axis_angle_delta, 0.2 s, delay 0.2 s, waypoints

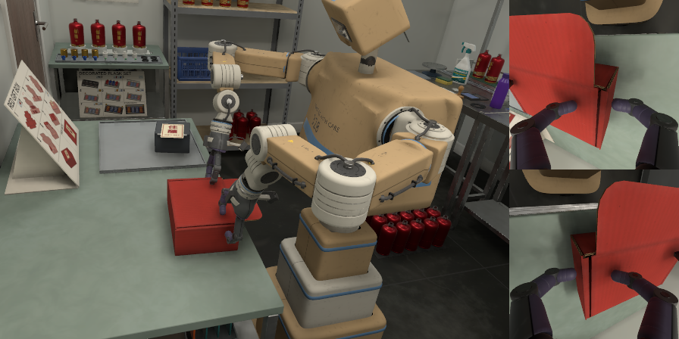R 387 -97 68, 23 37 -90, 6 92 39, 47, tips 0 -33 130, 0 31 130. L 394 102 68, 21 -38 -90, -2 92 -39, 47, tips 0 32 130, 0 -31 131. Base. Camera 631 918 685, -30 -83 -47, -95 29 10

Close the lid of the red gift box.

right position: 0.0 0.1 0.0; rotation: -0.05 0.47 -0.88 0.3; gripper: 4.7; thumb: 0.0 0.0 0.0; index: 0.0 0.0 0.1
left position: -3.0 -2.2 1.8; rotation: 0.90 0.30 -0.32 9.0; gripper: 4.7; thumb: 0.0 0.0 0.0; index: 0.0 0.0 0.0
base: 0.0 0.0 0.0
